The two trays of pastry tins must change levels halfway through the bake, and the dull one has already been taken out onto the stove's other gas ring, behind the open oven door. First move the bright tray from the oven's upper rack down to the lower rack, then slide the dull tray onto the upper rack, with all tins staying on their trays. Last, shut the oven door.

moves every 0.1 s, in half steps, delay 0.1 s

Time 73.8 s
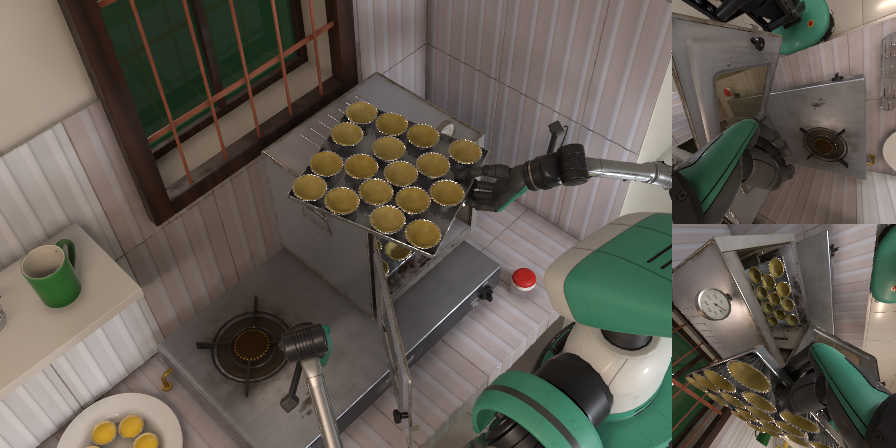C550 R545779511402491516492599510000t515541622i520552624m504552625r488551621l472550608e673786505 L454814438438558552425435484003t515463624i521441626m504449625r487444621l473444610e492814350

R531494514e534512472 L506510495499496484500t500495500i500506500r500504500e497492493
R529496518501498506500e511564474 L503510495500496486500t500497499i500503499m500501500
R536496522e500590471 L504508498500494486500t502484494i499510496m501504498
R555496526501500506500e498610460 L511512498500492478500t504470485i498517492m501508496e500496500
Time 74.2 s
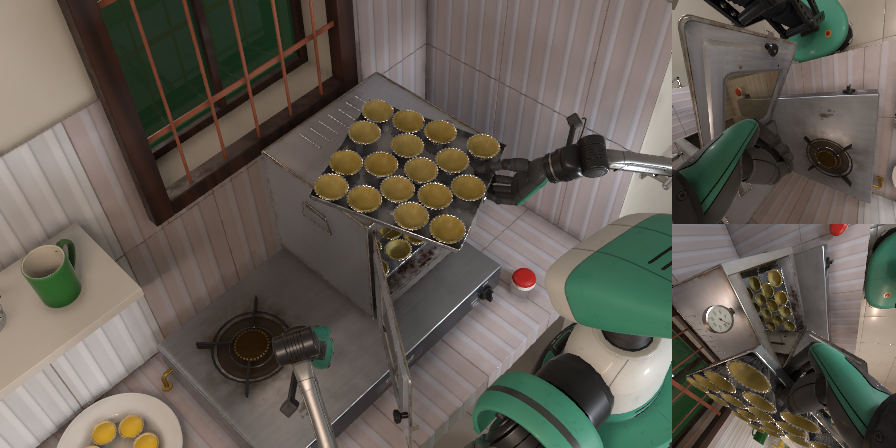C550 R552779514401491514492599510000t515541622i520552624m504552624r488551621l472550608e678792499 L455816437443565550419444481000t515458624i521447626m504450625r487449621l473447610e492814349

R577496529498498506500e495622443 L517516497499490470500t504473486i499516493e497488493
R596496527498498506500e495616429 L519514496499490466500t502484493i497510496m500505498e498490496
R600498520498498506500e493598425 L522512496500488464500t500501501i495500500m500501499
R599498512e494580428 L526512498500488464500t499511504i497495502m500498501
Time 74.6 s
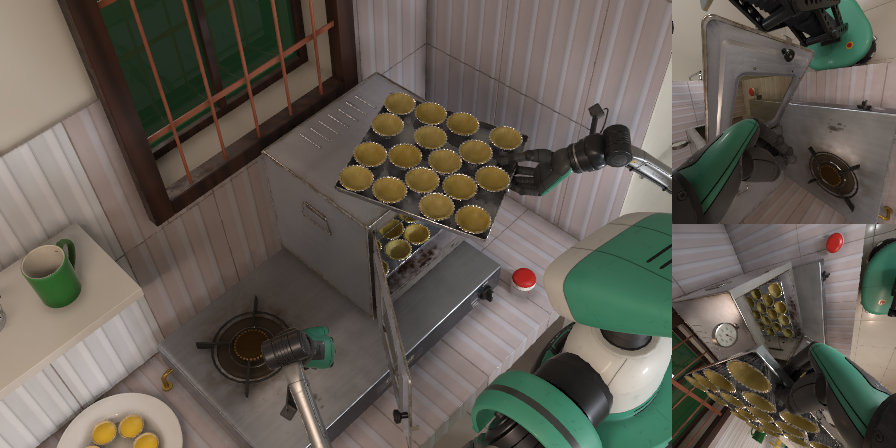C550 R568778519401491512492599510000t515541622i520552624m504552624r488551621l472550608e678813487 L459819436455576546411462476000t515445619i524453624m504452624r487449621l473447610e492813349

R598498506e491566436 L524510500499488463500t500511503e504502505
R598498499e489558439 L525508503499488463500t499511503e498494496
R598500492e485550444 L525506503499488463500t499511503i501498502e499494497
R596500483e482542444 L528504505500488464500t499510503m500499501
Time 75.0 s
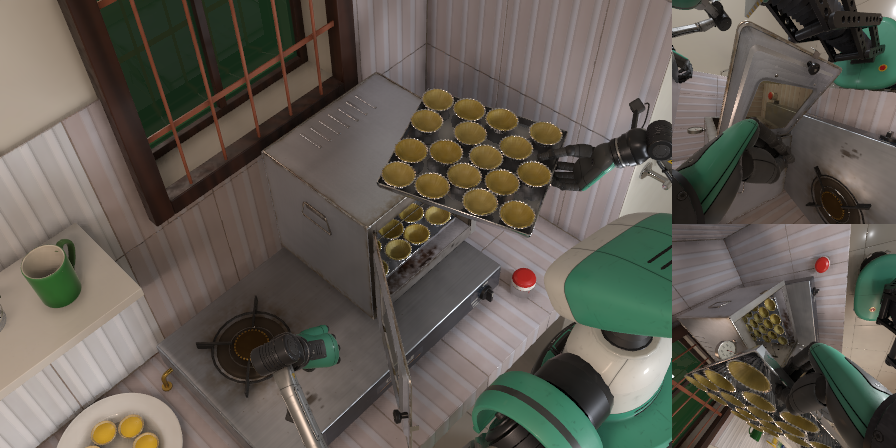C550 R588778519401491512492599510000t515541622i520552624m504552624r488551621l472550608e677824475 L464822437472586543406486468000t514446618i522451624m504452624r487449621l473447610e492813349

R594504480e481538446 L528500505500488464500t498510502
R589514476e483536440 L530498506500488464500t498510502i501496501m499498501
R584526473e497526423 L529498508499488463500t497510502i502496501
R571540474e509516402 L528496509499488463500i502495502
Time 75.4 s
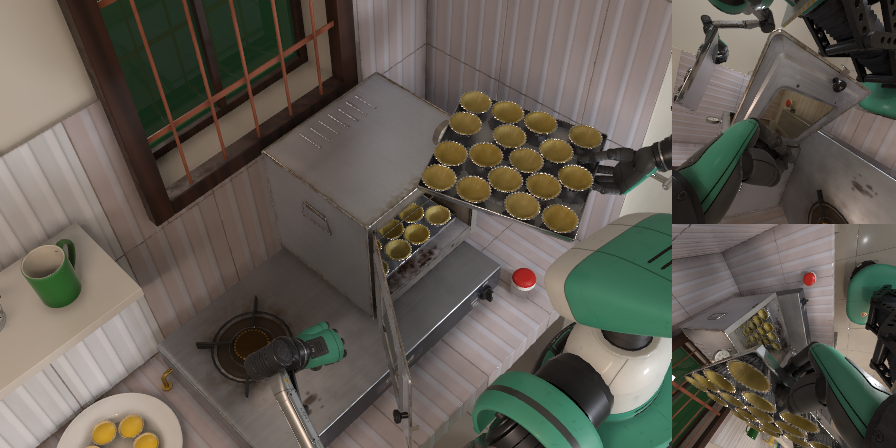C550 R606780515401491512492599510000t515541622i520552624m504552624r488551621l472550608e676830463 L471822438492591541409510460000t514448617i523453624m503453624r487449621l473447610e493816351

R558554479e511510389 L528494509500488464500t497510502i502494502
R542572485499502504500e491516392 L528492512499488466500t496510502i502494502
R530584489499504504500e477514395 L528492512500488464500
R513590492e487498392 L524490514499488463500
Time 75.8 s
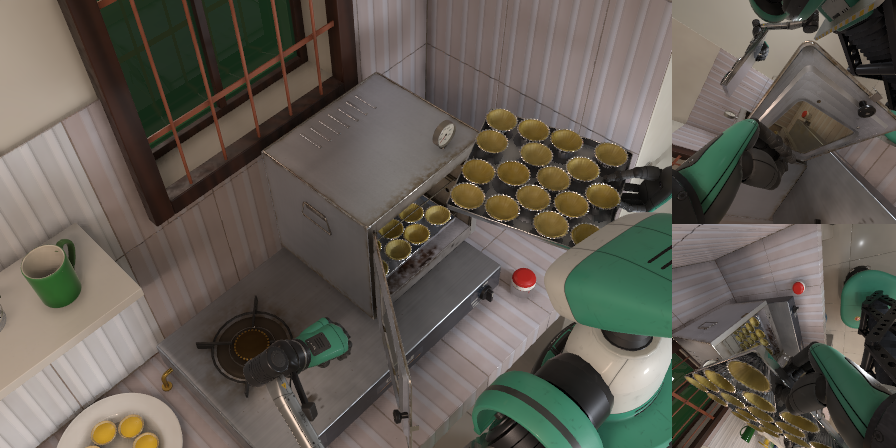C550 R617792511401491513492599510000t515541622i520552624m504552624r488551621l472550608e676832441 L478821440511591541418532453000t514449616i524452624m503454624r487449621l473447610e495819353

R500592493499504504500e495482395 L523488516499488463500i502495501
R492594490499504504500e480488409 L525488517499490466500t495516504i501498501m499495503
R486594485499504504500i499475485m501487492l502498499e460502424 L524488514501490467500
R479588481499504504500e449508433 L521490512500490471500t495513503i499501500
